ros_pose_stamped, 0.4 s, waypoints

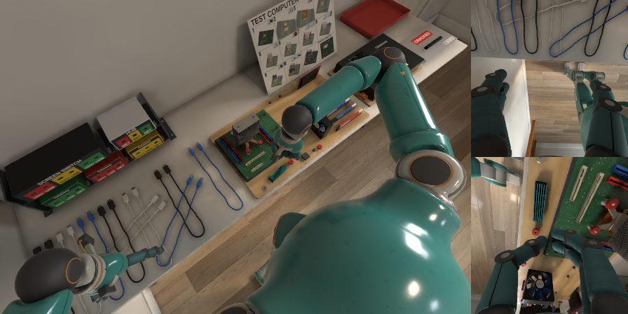R 360 -151 92, 8 -7 -99, 94 32 6, 6, tips 0 -12 144, 12 11 145, -12 12 145. L 303 384 218, 0 0 -100, 0 -100 0, 126, tips 0 75 145, 12 -74 147, -12 -74 147. Base. Camera 153 154 795, 38 -21 -90, -58 -81 -5
right_pose: {position: {x: 0.3605, y: -0.1505, z: 0.0925}, orientation: {x: 0.582, y: 0.812, z: -0.006, w: 0.056}}
right_gripper: {position: 0.0063}
right_thumb: {thumb_x: 0.0000, thumb_y: -0.0119, thumb_z: 0.1437}
right_index: {index_x: 0.0115, index_y: 0.0111, index_z: 0.1452}
right_middle: {middle_x: -0.0115, middle_y: 0.0119, middle_z: 0.1451}
left_pose: {position: {x: 0.3031, y: 0.3844, z: 0.2176}, orientation: {x: 1.000, y: 0.000, z: 0.000, w: 0.001}}
left_gripper: {position: 0.1261}
left_thumb: {thumb_x: 0.0000, thumb_y: 0.0751, thumb_z: 0.1454}
left_index: {index_x: 0.0115, index_y: -0.0741, index_z: 0.1465}
left_middle: {middle_x: -0.0115, middle_y: -0.0741, middle_z: 0.1465}
base: {forward: 0.0000, left: 0.0000, turn_left: 0.000}

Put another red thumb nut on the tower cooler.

right_pose: {position: {x: 0.3354, y: -0.1817, z: 0.0796}, orientation: {x: 0.704, y: 0.710, z: 0.020, w: 0.021}}
right_gripper: {position: 0.0158}
right_thumb: {thumb_x: 0.0000, thumb_y: -0.0171, thumb_z: 0.1455}
right_index: {index_x: 0.0115, index_y: 0.0155, index_z: 0.1464}
right_middle: {middle_x: -0.0115, middle_y: 0.0163, middle_z: 0.1463}
left_pose: {position: {x: 0.3031, y: 0.3844, z: 0.2178}, orientation: {x: 1.000, y: 0.000, z: 0.000, w: 0.000}}
base: {forward: 0.0001, left: -0.0001, turn_left: 0.000}
